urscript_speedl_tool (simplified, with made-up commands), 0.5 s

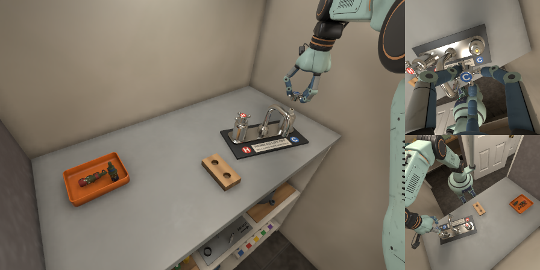R 339 309 591, -1 100 0, 89 1 -46, 39, tips 0 -31 147, 22 13 145, -22 13 146. Base. Camera 490, 3 64 77, 100 -5 0

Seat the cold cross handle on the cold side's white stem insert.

speedl(in_tool([0.059, 0.006, 0.076, -0.01, 0.00, -0.02]), a=5)
rq_move(213)
set_thumb([0.000, 0.000, 0.000])
set_index([0.002, -0.002, 0.000])
set_middle([-0.002, 0.001, 0.000])
set_base([0.000, 0.000, 0.000])
